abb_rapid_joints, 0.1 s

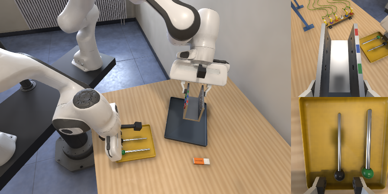R joints 15 17 11 132 -3 18 -6, 576 -108 34, 19 13 -97, 55 -84 -1, 44. L joints 8 32 5 84 48 52 86, 786 113 202, 17 -67 -72, -98 -20 -5, 57. Camera 783 -335 657, -25 58 -77, 91 42 2
T_ROB_R: MoveAbsJ [14.9,17.3,10.5,131.7,-2.7,18.4,-6.1], vmax, fine, tool0;
T_ROB_R: g_MoveTo 44.0;
T_ROB_L: MoveAbsJ [8.1,32.2,5.4,84.3,47.6,52.0,86.0], vmax, fine, tool0;
T_ROB_L: g_MoveTo 57.0;

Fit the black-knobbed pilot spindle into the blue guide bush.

T_ROB_R: MoveAbsJ [15.2,18.8,10.1,131.7,-3.3,16.6,-5.6], vmax, fine, tool0;
T_ROB_L: MoveAbsJ [8.0,32.1,5.5,84.4,47.9,52.1,85.7], vmax, fine, tool0;
T_ROB_L: g_MoveTo 47.0;
